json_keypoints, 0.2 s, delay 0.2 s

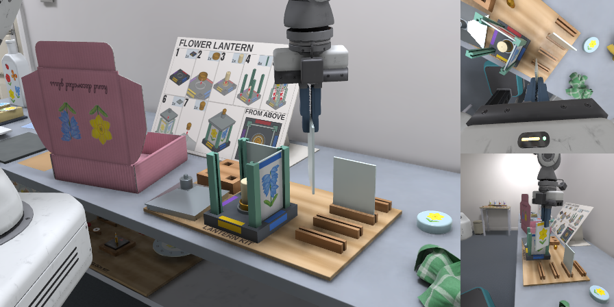R 374 -415 219, 1 0 -100, 10 -100 0, 3. Base. Camera -460 -426 488, 92 16 -35, 15 -99 -6
{"arm": {"points": [373.2, -415.3, 338.9, 372.9, -404.0, 218.9, 375.0, -426.5, 218.9]}, "base": [0.0, 0.0, 0.000]}

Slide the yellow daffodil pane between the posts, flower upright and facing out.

{"arm": {"points": [359.1, -376.2, 370.1, 364.9, -368.5, 250.1, 352.7, -384.3, 250.1]}, "base": [0.1, 0.0, 0.000]}
